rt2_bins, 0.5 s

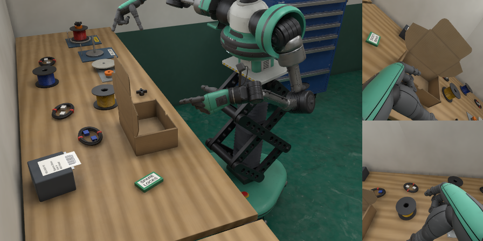R 500 -249 296, 20 52 -83, 93 -37 0, 72, tips 15 -12 123, 15 106 124, 6 44 74, -10 41 66, -21 39 60. L 441 201 163, 25 -94 -21, -95 -29 14, 72, tips 15 12 123, 15 -106 124, 6 -44 75, -10 -40 66, -21 -39 60. Base. Camera 1059 1197 768, -42 -74 -52, -87 50 0

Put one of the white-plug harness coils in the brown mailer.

0 128 128 128 128 128 128 65 128 128 128 128 128 128 128 128 128 128 128 128 128 128 128 128 128 128 128 128 128 65 128 128 128 128 128 128 128 128 128 128 128 128 128 128 128 121 23 136
